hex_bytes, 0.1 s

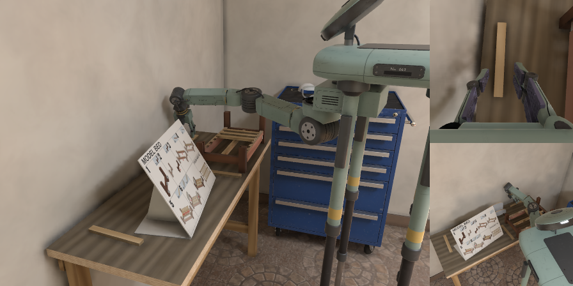R -156 583 1678, 12 90 43, 96 0 -27, 48. Base. Camera 660, -1 36 93, 100 2 0

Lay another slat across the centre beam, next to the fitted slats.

7ED7ED81B7F17FB81F99D800800800
